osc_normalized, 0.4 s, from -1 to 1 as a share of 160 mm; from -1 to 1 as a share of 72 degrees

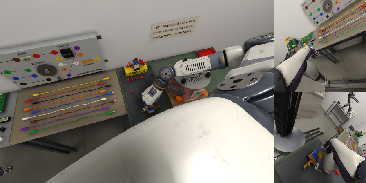R 309 -261 850, 1 0 -100, -11 99 0, 8, tips 17 30 106, 19 63 107, 6 45 63, -10 42 57, -22 41 52. L 319 379 932, 0 0 -100, -100 0 0, 96, tips 15 12 123, 21 -106 124, 4 -106 125, -13 -107 122, -28 -104 102. Base. Head -34 60. Camera 106 -37 1525, 41 -28 -87, -56 -83 0

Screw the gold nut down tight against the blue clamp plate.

[-0.007, -0.013, 0.001, 0.001, 0.002, -0.363, 1.00, 0.000, 0.000, 0.000, 0.000, 0.000, 0.000, 0.000, 0.000, 0.000, -0.006, 0.005, -0.005, 0.000, 0.000, 0.000, 0.000, 0.000, 0.000, 0.000, 0.000, 0.000, -1.00, 0.000, 0.000, 0.000, 0.000, 0.000, 0.000, 0.000, 0.000, 0.000, 0.000, 0.000, 0.000, 0.000, 0.000, 0.000, 0.000, 0.000, 0.000, 0.000, 0.000]
